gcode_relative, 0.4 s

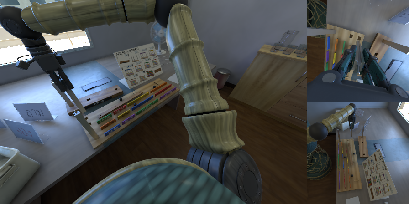R 687 47 267, 0 0 -100, 99 10 0, 19. Camera 117 -49 545, 58 -43 -69, -59 -81 0

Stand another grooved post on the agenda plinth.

G91 G1 X93.1 Y-17.6 Z0.1 A0.0 B-0.2 C-2.7 S0.3
